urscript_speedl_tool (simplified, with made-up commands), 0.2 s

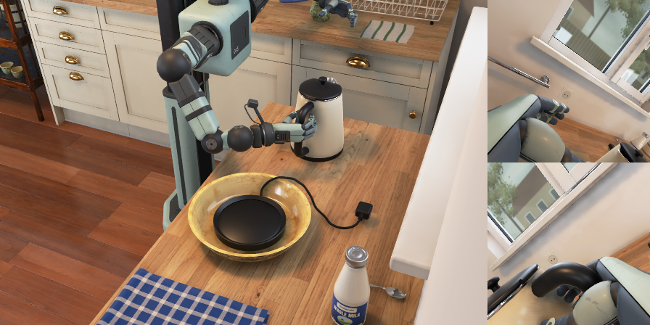R 153 802 1243, 63 0 77, 77 -1 -63, 29, tips 13 6 105, 18 46 103, 4 48 100, -11 47 98. L 277 682 1644, -32 10 -94, -95 -5 32, 81, tips 13 10 103, 18 -89 104, 3 -89 105, -11 -90 102. Camera 951, -2 61 79, 100 3 0

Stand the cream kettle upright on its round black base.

right: speedl(in_tool([0.000, 0.000, 0.000, 0.00, 0.00, 0.00]), a=5)
right: rq_move(218)
right: set_thumb([0.000, 0.000, 0.000])
right: set_index([-0.006, -0.046, -0.035])
right: set_middle([0.001, -0.053, -0.049])
right: set_ring([0.008, -0.054, -0.050])
left: speedl(in_tool([0.000, 0.000, 0.000, 0.00, 0.00, 0.00]), a=5)
left: rq_move(0)
left: set_thumb([0.000, 0.000, 0.000])
left: set_index([0.000, 0.000, 0.000])
left: set_middle([0.000, 0.000, 0.000])
left: set_ring([0.000, 0.000, 0.000])
